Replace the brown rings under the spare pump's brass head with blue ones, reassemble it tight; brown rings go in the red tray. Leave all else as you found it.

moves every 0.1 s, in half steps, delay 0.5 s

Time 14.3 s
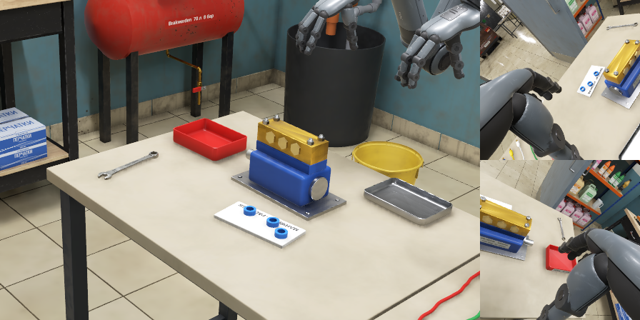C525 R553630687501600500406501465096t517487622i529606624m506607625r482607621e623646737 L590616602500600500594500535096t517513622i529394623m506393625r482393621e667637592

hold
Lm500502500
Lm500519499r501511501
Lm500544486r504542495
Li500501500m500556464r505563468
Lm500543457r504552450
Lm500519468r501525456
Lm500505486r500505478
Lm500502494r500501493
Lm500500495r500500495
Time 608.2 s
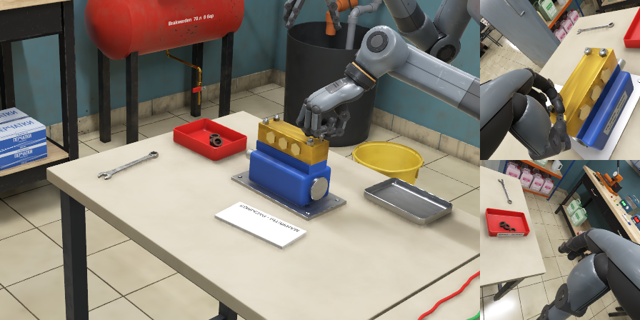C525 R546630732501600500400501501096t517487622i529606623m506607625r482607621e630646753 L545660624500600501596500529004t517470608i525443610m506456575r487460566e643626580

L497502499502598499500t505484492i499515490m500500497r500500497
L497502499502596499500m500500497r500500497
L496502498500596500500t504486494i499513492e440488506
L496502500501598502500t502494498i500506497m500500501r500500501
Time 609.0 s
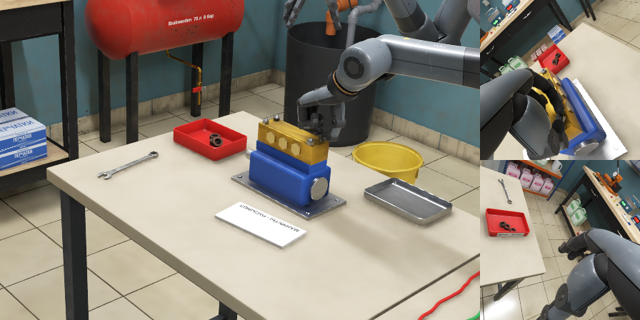C525 R547630732500600500400500501096t517487622i529606623m506607625r482607621e630646753 L545660625501600499561499421001t516467607i525443608m506456568r487459560e635598564

L503502498499428498500t500504500i500496500
L504500495500406500500t500501500
L502498499500402500500i500496500m500500501r500500501e567494483
L501498502501402502500t501500501m500500504r500500503e566528500
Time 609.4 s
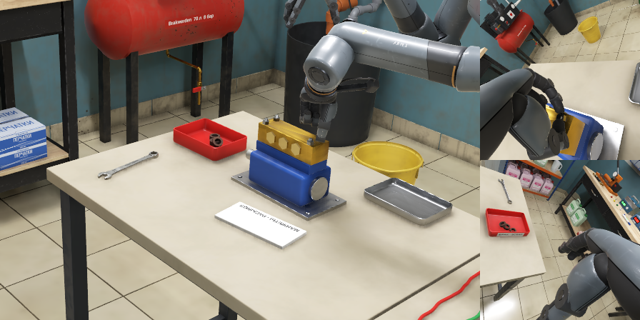C525 R547630732500600500400500501096t517487622i529606623m506607625r482607621e630646753 L544660625500600500502500400002t516467607i525442608m506456569r487459561e623602568

L499498503501402502500t502501501i500500501m500500506r500500506
L500498500499402503500t502496501i500504501e548576529
L502498499498400501500r500500503
L503498498498398501500i499505500
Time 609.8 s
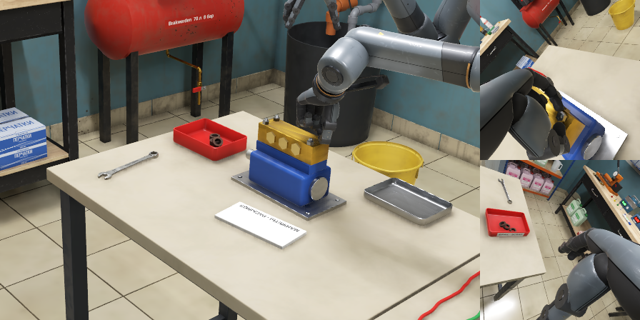C525 R546630732501600500400501501096t517487622i529606623m506607625r482607621e630646753 L544661624501600499542499409007t515471607i525439608m506456569r487459561e631598565

L502498499498398501500t500502500i499505500
L500498500498422501500i499505500
L500500500498464501500t501497498i500504497r500500499
L500502500498516501500t502488495i500509493m500500497r500500497
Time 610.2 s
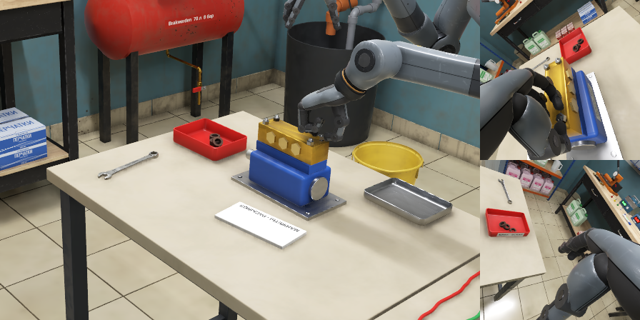C525 R546630732501600500400501501096t517487622i529606623m506607625r482607621e630646753 L545661625501600500591499459007t517470607i525438609m506456574r487460566e643608567

L500500500500566500500t502483492i499513490
L500500500500594500500m500500497r500500497
L497500499500602500500t503483491i499516489m500500497r500500497
L497500499500600500500m500500497r500500497
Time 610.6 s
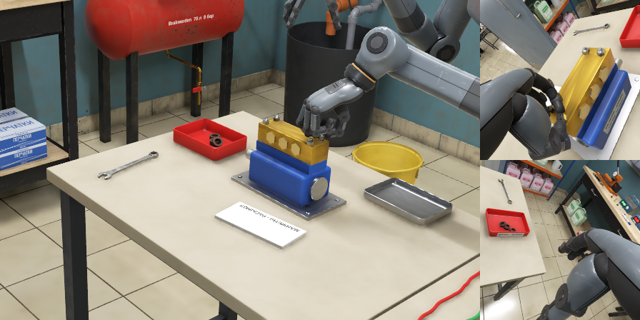C525 R546630732501600500400501501096t517487622i529606623m506607625r482607621e630646753 L545660624500600501596500527003t517469608i525443610m506456575r487460567e643626579

L497500499503600501500t506482491i499517488m500500497r500500497
L497502499502596499500m500500497r500500497
L495502499500596500500e442476500
L496500500501598502500t503490496i499510495m500500499r500500499
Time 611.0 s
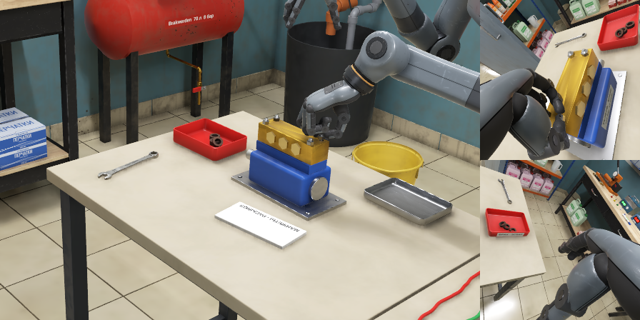C525 R547630732500600500400500501096t517487622i529606623m506607625r482607621e630646753 L545661625500600500599500489001t516467607i525443609m506456572r487459564e645617572

L496500500503600501500t500499500i500501500m500500501r500500501
L496500500502584499500t499501500i500499500m500500502r500500502
L496500500502546499500t499502500i500498500
L498500501502516499500t499503500i500498500
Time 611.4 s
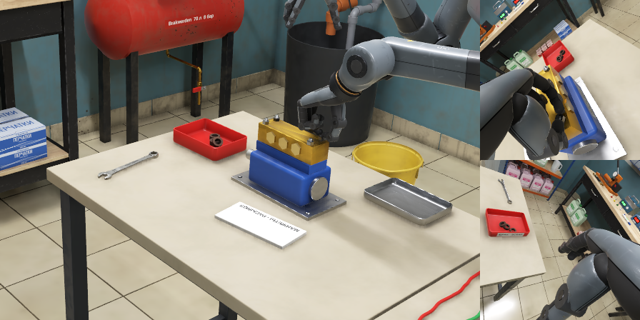C525 R547630732500600500400500501096t517487622i529606623m506607625r482607621e630646753 L545661625501600499567499426000t515467607i525443609m506456568r487459560e636599564

Lt500503500i500498500
Lt500503500i500496500
Li500497499
Lt501501500i500497499m500500502r500500502
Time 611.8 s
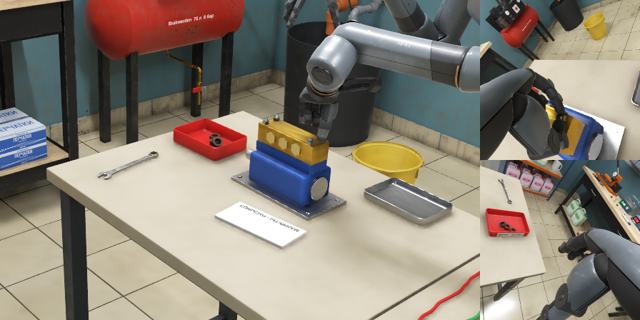C525 R547630732500600500400500501096t517487622i529606623m506607625r482607621e630646753 L544660625500600499505499400001t516467607i525442609m506456568r487459560e624601568

L498500501500480500500i500498500m500500504r500500504
L499500498500440500500t502500500m500500504r500500504
L501500495498412501500m500500503r500500504
L504500495498404501500t501500501m500500502e568480478
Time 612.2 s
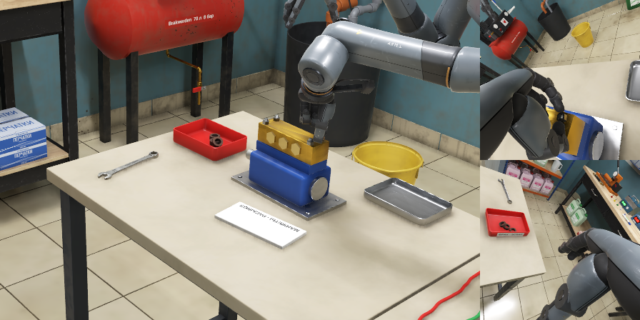C525 R547630732501600500400501501096t517487622i529606623m506607625r482607621e630646753 L544660625500600500498500400006t515470607i525440609m506456569r487459561e622602569

L503500501500402500500e567518495
L501498502501402502500m500500501
L500498500499402503500t501497500i500504500e554568524
L501498497498400501500t501495500i500505500
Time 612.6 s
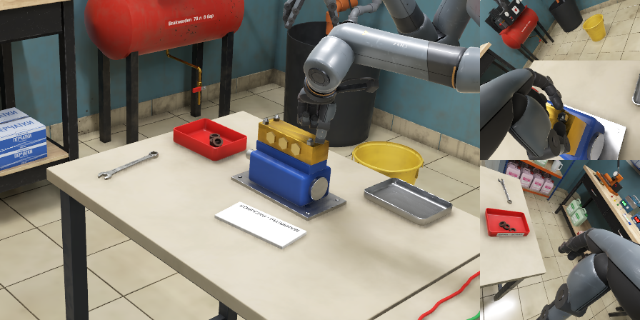C525 R546630732501600500400501501096t517487622i529606623m506607625r482607621e630646753 L544661625501600500519500402008t516471607i525436609m506456572r487460564e626601567

L501498497498398501500t500496500i499505500
L502498499498398501500t500497500i500505500
L503498501498410501500t500503500i500505500
L500500500498446501500t501501499i500501499
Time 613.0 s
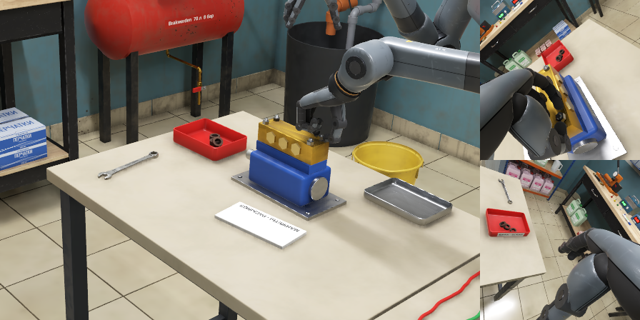C525 R547630732501600500400501501096t517487622i529606623m506607625r482607621e630646753 L545661624501600500578499438008t517471608i525436609m506456574r487460567e640603565

L500502500498492501500t501493496i499507495m500500498r500500498
L500502500498548501500t502485493i499512491m500500497r500500497
L499500498500586500500t502487494i499511493
L497500499500600500500t503486494i499512492m500500497r500500497
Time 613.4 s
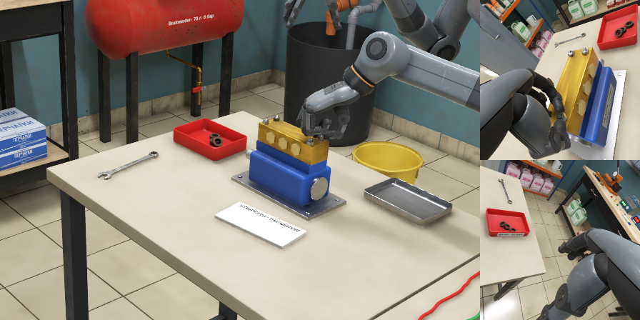C525 R547630732501600500400501501096t517487622i529606623m506607625r482607621e630646753 L545661624501600501600499507002t517467608i525442609m506456575r487460567e645621575

L497502499500602500500t503485493i499514491m500500497r500500497
L497502499500600500500t504484492i499515490m500500497
L497502499500598500500t505482492i499517490m500500497r500500497
L496502498502596499500t505482491i499517489m500500497e444458492
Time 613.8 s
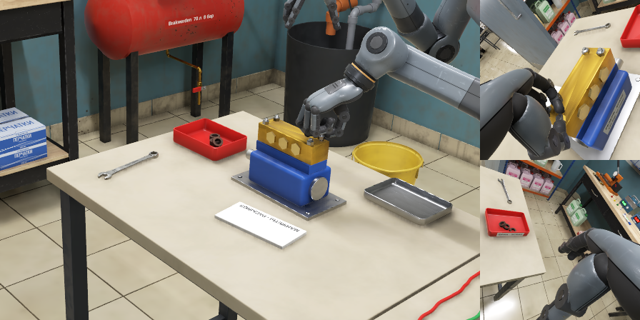C525 R546630732501600500400501501096t517487622i529606623m506607625r482607621e630646753 L545661625500600500599500515002t517468607i525443609m506456573r487459565e644623577

L497502499502596499500t504486494i499513492m500500498
L497502499502600499500t501496498i500505497m500500501r500500501
L496502500503594501500t500501500i500499500m500500502
L496502500503560501500t500502500i500498500
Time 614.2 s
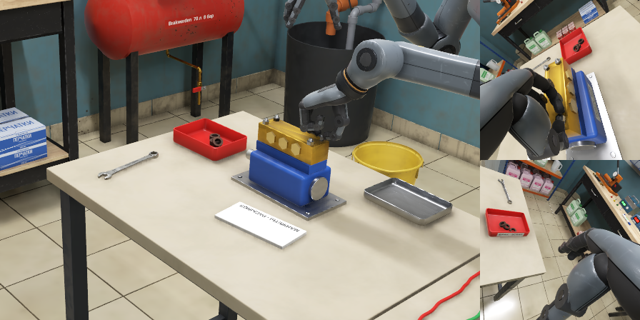C525 R547630732500600500400500501096t517487622i529606623m506607625r482607621e630646753 L545660625500600500583499444001t515467607i525443609m506456569r487459561e641604565

L497500499500518500500t499503500i500497500r500500501
L501502497499464498500t499504500i500497500
L501500497499420498500t500504500i501496500
L503500498500402500500t501502500i501496500m500500502r500500502
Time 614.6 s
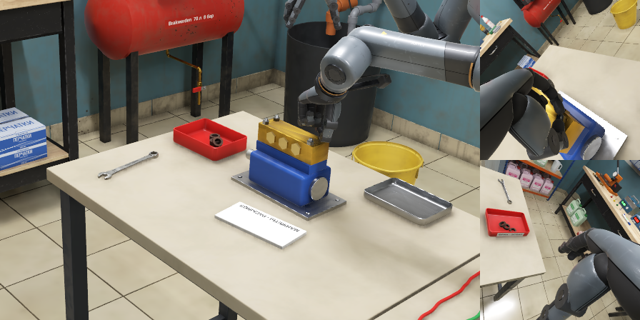C525 R547630732500600500400500501096t517487622i529606623m506607625r482607621e630646753 L545660625500600499525499403000t515467607i525443609m506456567r487459560e628600566

L504500500500400500500m500500504r500500503e572504487
L503498501501402502500t501500501m500500505r500500504e569542505
L500498500499400503500t502499501i500502500m500500504r500500504
L500498500498400501500t501496500i499505500e545584536
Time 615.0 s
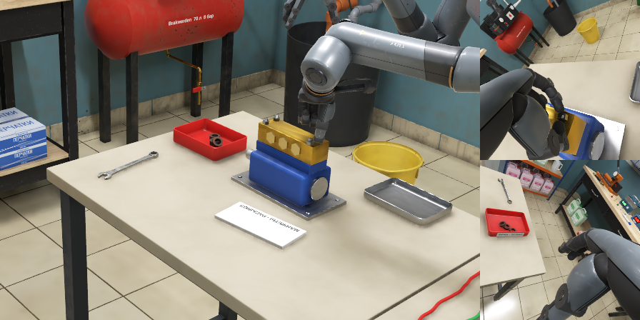C525 R546631732501600500400501501096t517487622i529606623m506607625r482607621e630646753 L544661625500600500512500401005t515469607i525441609m506456569r487459561e625601567

L502498499498398501500t501495500
L502498499498396501500i499505500
L502498499499402503500i499505500
L500498500499434503500t500502500i500501500
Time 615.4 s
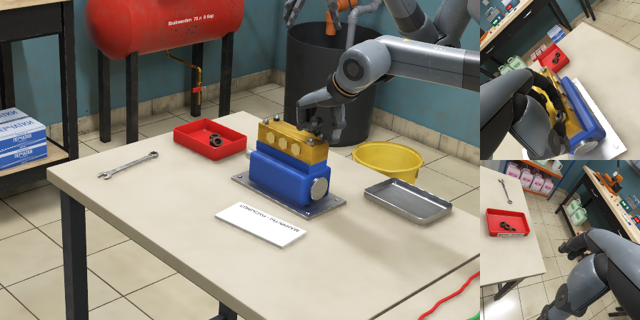C525 R547630732501600500400501501096t517487622i529606623m506607625r482607621e630646753 L545661624501600500568499427009t516471607i525437609m506456571r487460563e639602565

L500500500498476501500t501496497i499505496m500500499r500500499
L500502500499532498500t502494497i500505496m500500497r500500497
L497502499499578498500t501493497i499506497
L498502501500598500500m500500497r500500497
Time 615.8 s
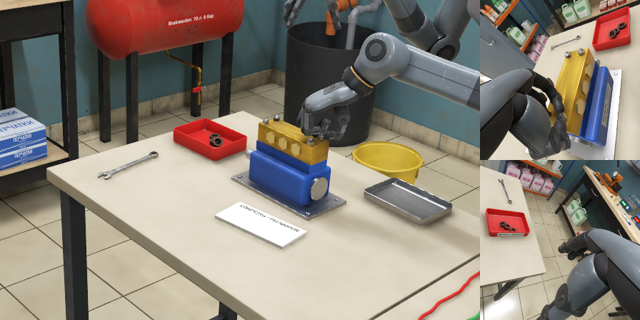C525 R547630732501600500400501501096t517487622i529606623m506607625r482607621e630646753 L545661624501600501600499502002t517468608i525442609m506456574r487460567e645621575

L498502501500602500500t501492498i499507497m500500497r500500498
L498504501500600500500t501492497i499508496r500499498
L497504499502596499500
L497504499502596499500t502491496i499509495m500500499r500499498
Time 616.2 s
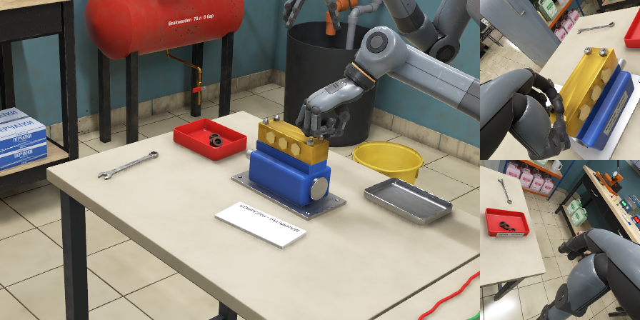C525 R546630732501600500400501501096t517487622i529606623m506607625r482607621e630646753 L545661624500600500598500520002t517468607i525443608m506456573r487459566e644625578

L497504499503596501500t502491497r500500499
L497502499503598501500t501496499i500504498
L497502502502600499500t500501500i500499500r500500501
L497502502502574499500t500502500m500500501
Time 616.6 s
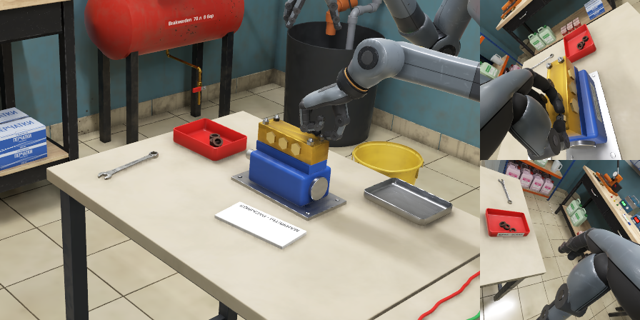C525 R547630732500600500400500501096t517487622i529606623m506607625r482607621e630646753 L545660625500600499586499449002t516468607i525443609m506456570r487459562e642606566

L498502501502534499500t499503500i500498500r500500501
L500500500500510500500t499503500i500497500
Lt500504500i501496500
Lt500502500
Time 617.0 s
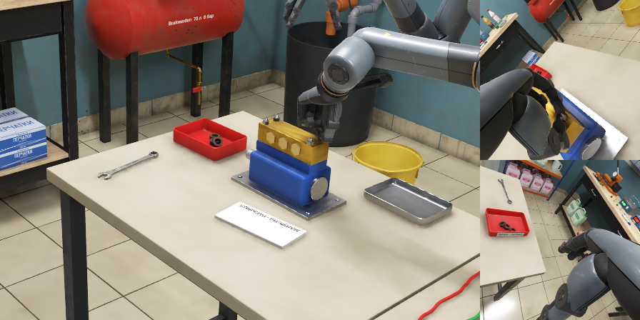C525 R547630732500600500400500501096t517487622i529606623m506607625r482607621e630646753 L545660625500600499532499405002t516467607i525443609m506456569r487459561e629599565

Li501497500m500500502r500501502
L500502500500498500500t501499501m500500504r500501503
L500502500500470500500r500501504
L501500497500430500500m500500503
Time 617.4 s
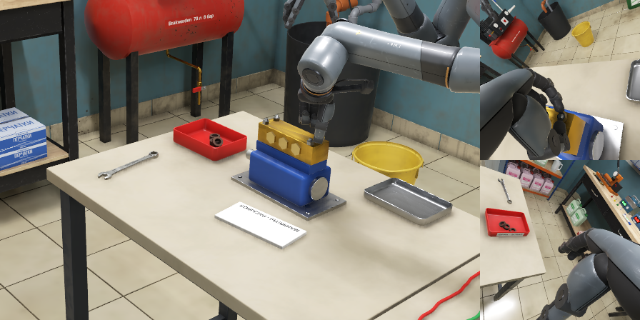C525 R546630732501600500400501501096t517487622i529606623m506607625r482607621e630646753 L544661625500600500498500400005t516470607i525440609m506456570r487459562e622602569

L502500496500408500500
L502500496500406500500e563482481
L502498499500408500500m500500501
L500498500499408503500e553528503
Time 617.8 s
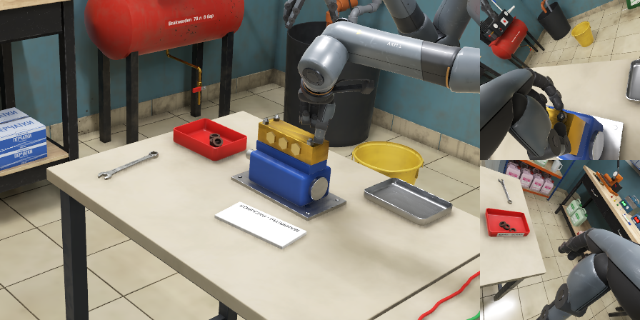C525 R546630732501600500400501501096t517487622i529606623m506607625r482607621e630646753 L544661625500600500499500400009t516472607i525437609m506456571r487459564e622602569

L501498502499406503500t500496500i499504500
L502498499499402503500i499505500
L501498497498398501500
L502500499498396501500t501500500i499505500
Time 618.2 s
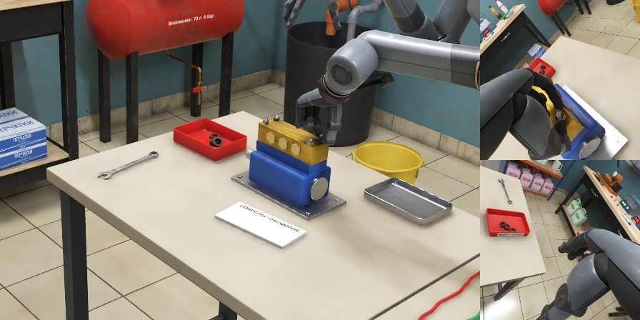C525 R547630732500600500400501501096t517487622i529606623m506607625r482607621e630646753 L544661624501600500555499417008t517471608i525436609m506456574r487460566e634598564

L500498500498412501500t500503500i499505500
L500500500498450501500i500503500
L500502500497500499500t501495498i500504497m500500499
L500502500499554498500t502487495i499510493m500500497r500500497
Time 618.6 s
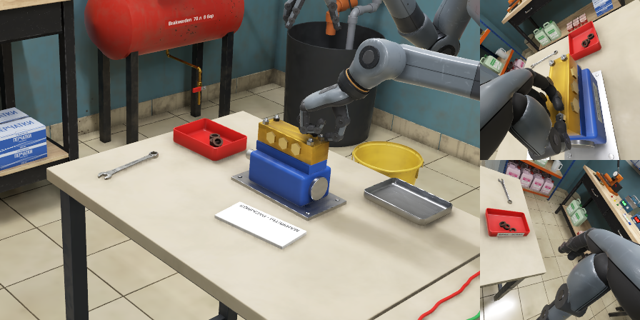C525 R546630732501600500400501501096t517487622i529606623m506607625r482607621e630646753 L545661624501600500596500471004t517469608i525439609m506456575r487460566e643609567

L499500498500588500500t502485494i499511492
L499500498501600502500t502485493i499513491m500500497r500500497
L497500499500600500500t502484492i499515490m500500497r500500497
L497502499500598500500t502483491i499516488m500500497r500500497
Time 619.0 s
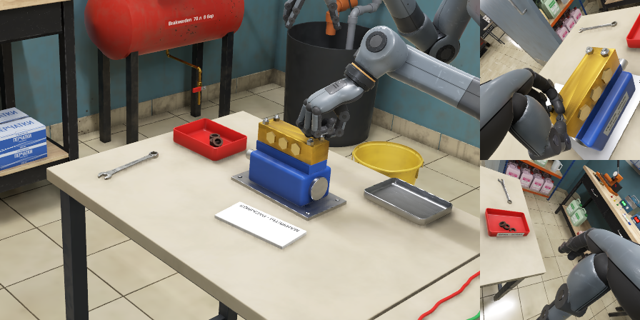C525 R546630732501600500400501501096t517487622i529606623m506607625r482607621e630646753 L545661624500600501595500530004t517470608i525444610m506456575r487460566e642625578

L496502498502594499500i499516489m500500497r500500497
L496502498502592499500m500500497r500500497e446462495
L495502499501592502500t503487493i499513491
L495500499501596502500t501495498i500505497m500500501r500500501
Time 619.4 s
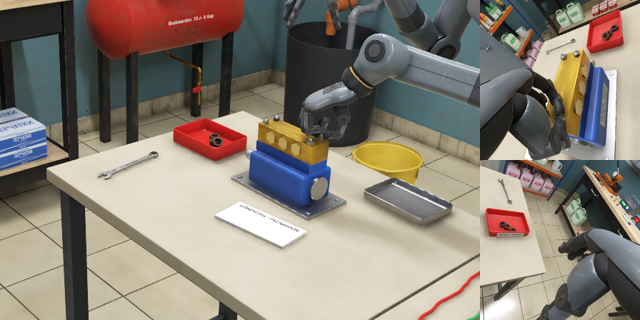C525 R547630732500600500400500501096t517487622i529606623m506607625r482607621e630646753 L545661625500600500597500476001t518467607i525444609m506456572r487460563e644612569

L493500500503596501500t500501500i500499500
L494500501502564499500i500499500
Lt499503501i500498500
L499500498500470500500t499503500i500498500
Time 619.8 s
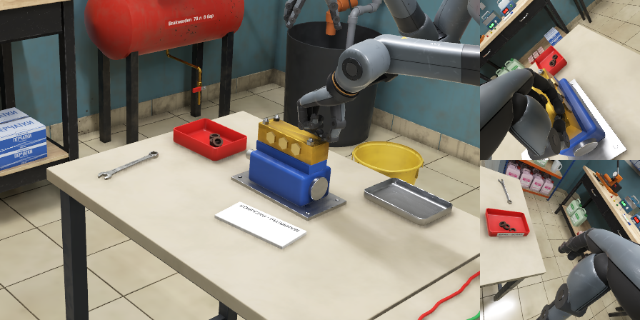C525 R547630732500600500400500501096t517487622i529606623m506607625r482607621e630646753 L545661625501600499559499419001t517467607i525444609m506456568r487460560e634596563

L502500496500424500500t500505500i501496500
L504500495498404501500t500503500i500496500m500500501r500500501
L503500498498402501500t500501500i500496500m500500502r500500502e565492484
L501498502501404502500t500499500m500500502r500500502e564528498
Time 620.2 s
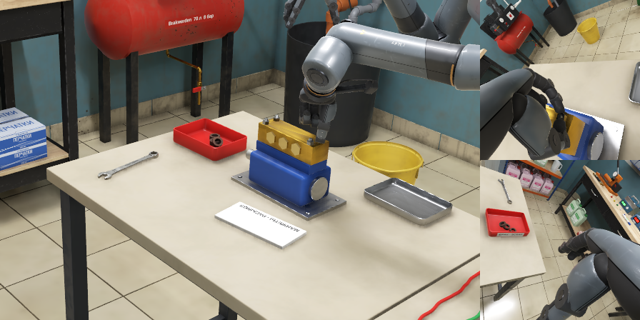C525 R547630732500600500400500501096t517487622i529606623m506607625r482607621e630646753 L544661625500600500504500400001t517467607i525443609m506456569r487460560e622600568

L499498503501406502500t501500501i500501500m500500505r500500505
L500498500501406502500t501496501i500505500e547578528
L502498499499402503500t500495500
L502498499499398503500i500505500
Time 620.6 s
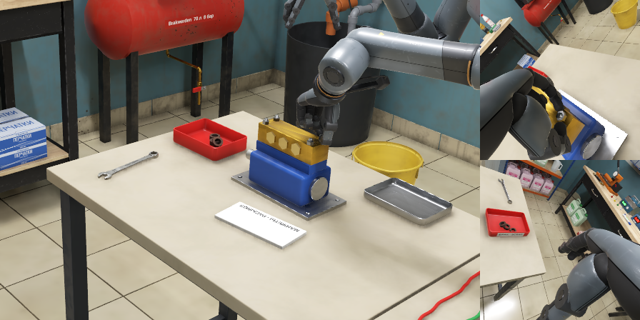C525 R547630732501600500400501501096t517487622i529606623m506607625r482607621e630646753 L544661624501600499543499410008t517472607i525438609m506456569r487460561e631596564

L502496499498396501500t500497500i500505500
L501498502498422501500t501502500i500501500
L501500502498464501500t502495497i500507496m500500498r500500499
L500502500498516501500t502496497i500504496m500500497r500500497
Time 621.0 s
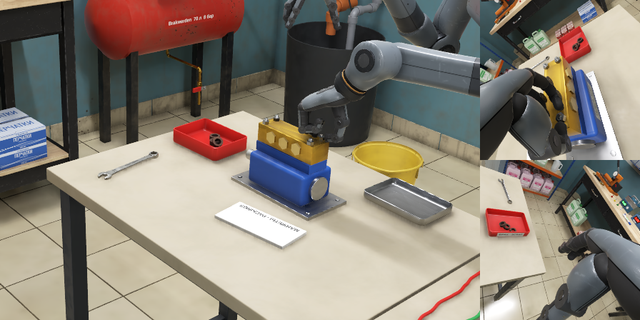C525 R546630732501600500400501501096t517487622i529606623m506607625r482607621e630646753 L545661624501600500591499459007t517471608i525438609m506456574r487460565e642606566

L499500498500566500500t501495498i500505497
L497500499500594500500t501494498i500506497m500500497r500500497e508414437
L497500499500602500500t500494498m500500497r500499498
L498502501500600500500t500493498i499507497r500499498
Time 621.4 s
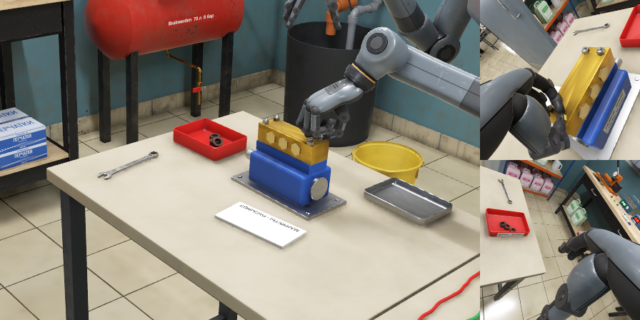C525 R546630732501600500400501501096t517487622i529606623m506607625r482607621e630646753 L545661624500600501596500526002t517468608i525443610m506456575r487460566e643625578

L498502501502594499500
L497502499502592499500t502492497i500508496m500500499e450438483
L496502498502592499500t502491497i499509496r500500499
L496502500503594501500t502494498i500506497
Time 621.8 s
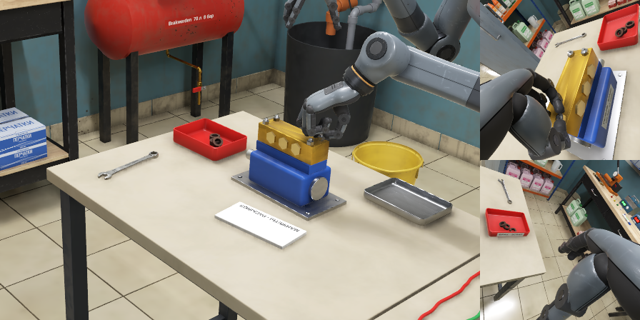C525 R547630732500600500400500501096t517487622i529606623m506607625r482607621e630646753 L545661625500600500599500489002t518468607i525443609m506456572r487460563e644615571

L496502500503596501500t500499499i500502499r500500501
L497500502503588501500t500501500i500499500m500500501r500500501
L497500502502554499500t499502500i500498500
Lt499503501i500498500
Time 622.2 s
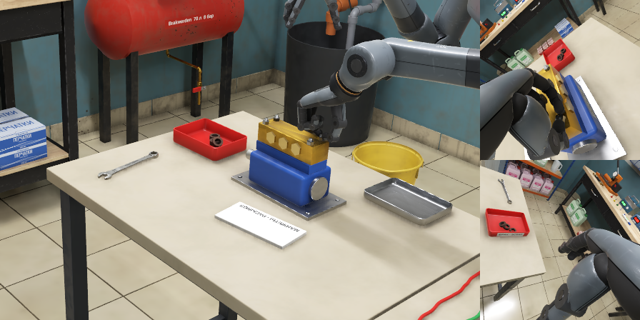C525 R547630732500600500400500501096t517487622i529606623m506607625r482607621e630646753 L545661625501600499568499427001t516467607i525443609m506456569r487459562e636597563

L500502500500504500500t499503500i500497500
L502500499t500503500i500496500
Lt500501500
Lt501501501i500497500m500500502r500501502
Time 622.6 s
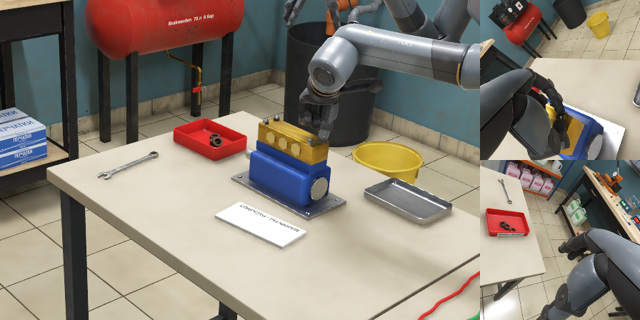C525 R547630732500600500400500501096t517487622i529606623m506607625r482607621e630646753 L545661625500600500514500401001t517467607i525443609m506456569r487459562e624600567

L498500501500488500500m500500504r500501503
L500500500499450498500t501500500r500501504
L502500496499414498500m500500503
L504498495498402501500
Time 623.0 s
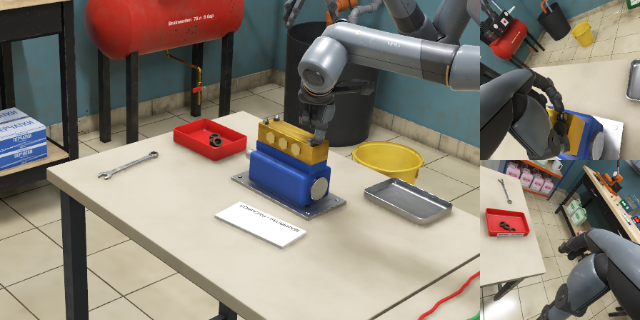C525 R546630732501600500400501501096t517487622i529606623m506607625r482607621e630646753 L544661625500600500498500400007t516471607i525439609m506456570r487459562e621601568

L503498498498404501500e564504490
L501498502501406502500e566544505
L500500500501406502500t501498500i500503500
L502500499499404503500t500495500i499505499
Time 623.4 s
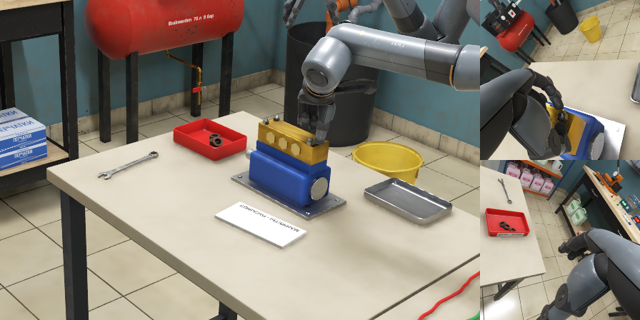C525 R546630732501600500400501501096t517487622i529606623m506607625r482607621e630646753 L544661625501600500514500401009t517471608i525437609m506456573r487460565e625600567

L501498497499400503500i499505500
L502498499498398501500i500505500
L502498499498402501500t500503500i499505500
L500498500498434501500t501503500i500501500
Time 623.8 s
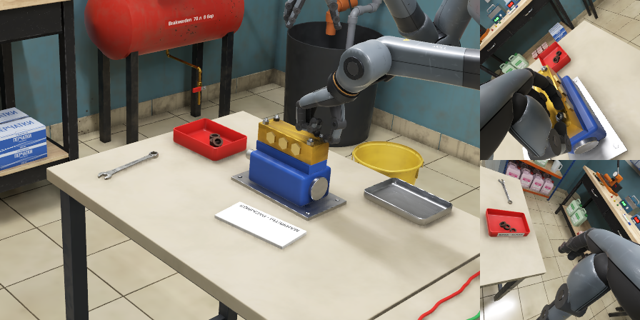C525 R547630732501600500400501501096t517487622i529606623m506607625r482607621e630646753 L544661624501600500575499434008t517471607i525436609m506456574r487460566e638600564

L500502500498476501500t502495497i500505496m500500499r500500499
L500502500497532499500t502487494i499511492m500500497r500500497
L500502500499578498500t501489496i499509495
L497502499500598500500t501489496i499511494m500500497r500500497
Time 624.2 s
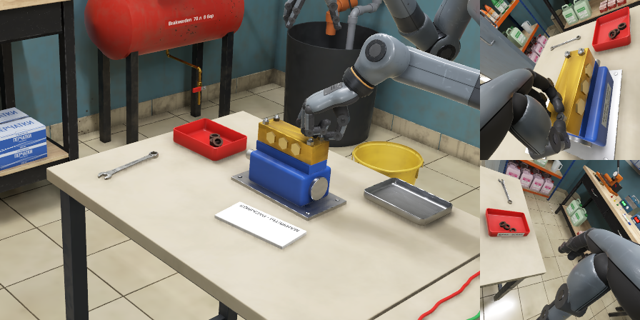C525 R547630732501600500400501501096t517487622i529606623m506607625r482607621e630646753 L545661624501600501600499501002t517467607i525442609m506456574r487460566e644618573

L498502501500602500500t502488495i499511493m500500497r500500497
L498502501500598500500t502486494i499513492m500500497
L497502499502594499500i499514492m500500497r500500497
L496504498502592499500t504485493i499514491m500500497e448446487
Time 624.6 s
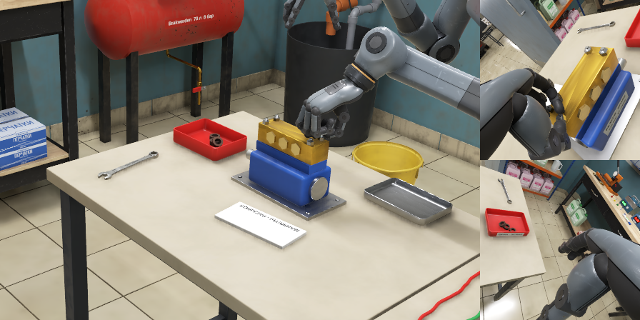C525 R546630732501600500400501501096t517487622i529606623m506607625r482607621e630646753 L545661624500600500598500520003t517469607i525443609m506456573r487460565e643623577

L496502498500590500500t504484493i499515491m500500497r500499498
L496502498501594502500t501492497i499508496m500500499r500499500
L497502499503598501500t499500500i500501500m500500502r500500501
L496502500502580499500t499501500i500499500
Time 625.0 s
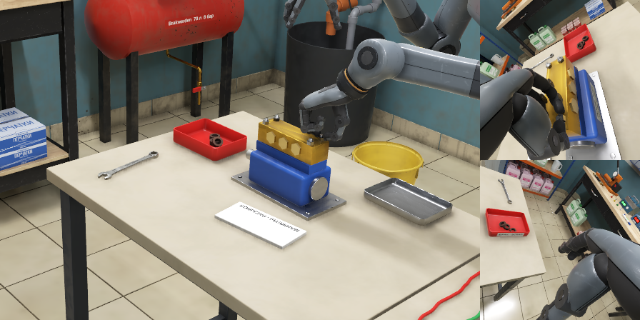C525 R547630732500600500400500501096t517487622i529606623m506607625r482607621e630646753 L545661625500600499586499449002t516468607i525443609m506456569r487460561e641603565

L496502500502544499500t499502500i500498500
L499502498500492500500t500503500i500497499
L502500496499440498500t500504500i500497500
L502500496499410498500i500497500
